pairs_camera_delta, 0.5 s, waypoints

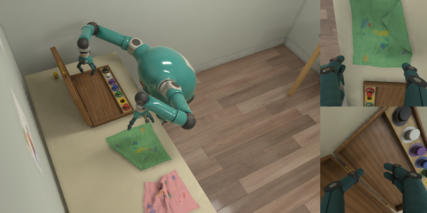R -494 -233 1979, -7 68 73, 99 12 -2, 46, tips 0 -32 145, 12 31 147, -12 31 147. L -113 102 1702, -7 62 78, -88 33 -33, 126, tips 0 75 145, 12 -74 147, -12 -74 147. Base. Camera 1554, 8 -62 -78

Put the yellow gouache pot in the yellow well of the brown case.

R: position x=-95 y=-90 z=+69 rotation rx=-1.1 ry=-12.8 rz=-15.4 grip=-1 thumb thumb_x=+0 thumb_y=+0 thumb_z=+0 index index_x=+0 index_y=+0 index_z=+0 middle middle_x=+0 middle_y=+0 middle_z=+0 | L: position x=+0 y=+0 z=+0 | base forward=+0 left=+0 turn_left=+0.0
